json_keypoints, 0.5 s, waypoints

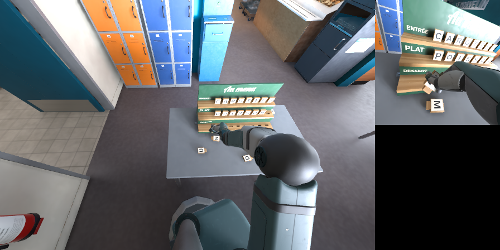R 278 565 98, -25 32 -91, 79 61 -1, 0, tips 53 61 109, 21 42 64, 4 51 119. Base. Head 70 58. Camera -36 238 828, 18 50 -84, 94 -34 0
{"arm": {"points": [308.4, 527.3, 208.1, 270.5, 559.3, 98.4, 286.4, 571.5, 98.3], "thumb": [53.0, 61.4, 109.1], "index": [20.5, 41.8, 63.9], "middle": [4.4, 50.8, 118.8]}, "base": [0.0, 0.0, 0.000], "head": [1.220, 1.005]}

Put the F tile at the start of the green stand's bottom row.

{"arm": {"points": [310.3, 515.0, 205.9, 322.7, 568.9, 98.9, 332.8, 582.9, 109.0], "thumb": [49.2, 64.6, 108.5], "index": [20.5, 41.4, 63.8], "middle": [4.7, 49.2, 118.1]}, "base": [-0.2, 0.0, 0.000], "head": [1.218, 1.005]}
